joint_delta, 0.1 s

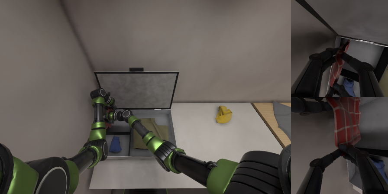R joints -42 22 62 81 -40 87, 498 315 195, 15 62 -77, -3 -77 -63, 0, tips 0 -1 142, 12 7 147, -12 15 143. L joints 11 18 85 24 -95 84, 611 316 195, 15 30 -94, 11 -95 -29, 0, tips 0 9 143, 12 -5 145, -12 -6 145. Torso joints 790. Base. Head 0 52. Camera 110 3 989, 61 0 -79, 0 -100 0

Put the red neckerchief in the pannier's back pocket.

R493523418587512394500t500521486i500474486m500494498 L503491472483543475500t500478487i500518490m500518490 B500500500
